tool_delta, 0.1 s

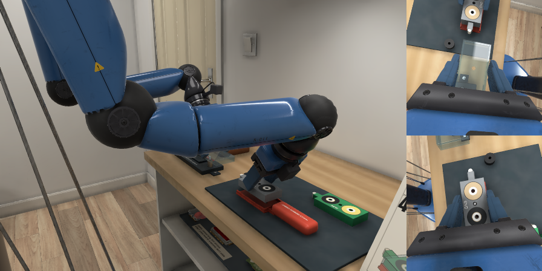R 119 309 642, -31 79 54, 87 0 49, 47. L 25 281 769, 31 78 -54, -87 0 -49, 56. Base. Camera 364, -1 30 95, 100 2 0

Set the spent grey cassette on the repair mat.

R514510486500500500490 L500500500500500500490
